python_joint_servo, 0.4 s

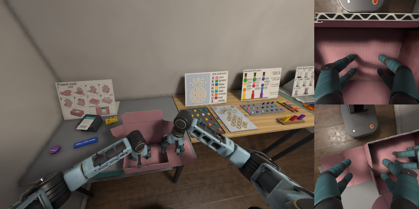R joints 31 36 -44 112 59 -101 -23, 393 -126 883, -9 19 -98, 25 96 16, 68, tips 18 -42 131, 19 43 131, -19 42 131, -19 -42 131. L joints 39 21 -68 96 37 -90 -27, 422 42 800, 13 0 -99, 2 100 0, 51, tips 19 34 132, 19 -33 131, -19 -33 131, -19 34 131. Torso joints 736. Base. Camera 133 -12 1445, 75 -11 -65, -15 -99 0
right.servo_j([0.533, 0.628, -0.763, 1.947, 1.037, -1.760, -0.409])
right.gripper.move(0.068)
right.move_thumb(0.018, -0.042, 0.131)
right.move_index(0.019, 0.043, 0.131)
right.move_middle(-0.019, 0.042, 0.131)
right.move_ring(-0.019, -0.042, 0.131)
left.servo_j([0.681, 0.362, -1.194, 1.672, 0.644, -1.565, -0.465])
left.gripper.move(0.051)
left.move_thumb(0.019, 0.034, 0.132)
left.move_index(0.019, -0.033, 0.131)
left.move_middle(-0.019, -0.033, 0.131)
left.move_ring(-0.019, 0.034, 0.131)
torso.move(0.736)
base.move(0.000, 0.000, 0.000)

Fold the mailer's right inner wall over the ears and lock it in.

right.servo_j([0.234, 0.811, -0.435, 1.936, 1.420, -1.596, -0.288])
right.move_index(0.019, 0.042, 0.131)
right.move_middle(-0.019, 0.043, 0.131)
left.servo_j([0.665, 0.363, -1.208, 1.655, 0.617, -1.528, -0.457])
left.move_thumb(0.019, 0.030, 0.132)
left.move_index(0.019, -0.037, 0.133)
torso.move(0.734)
